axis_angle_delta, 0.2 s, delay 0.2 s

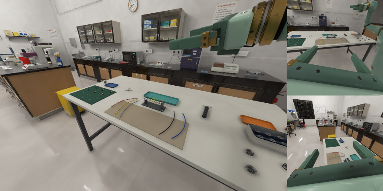R 516 -214 408, 87 48 -12, 50 -83 26, 110. L 419 350 215, 45 -88 -15, -89 -43 -17, 110. Base. Camera 257 -24 390, 86 -24 -46, -27 -96 0

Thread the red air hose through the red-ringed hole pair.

right position: 0.0 0.0 0.0
left position: 0.0 0.0 0.1
base: 1.0 1.1 -1.7
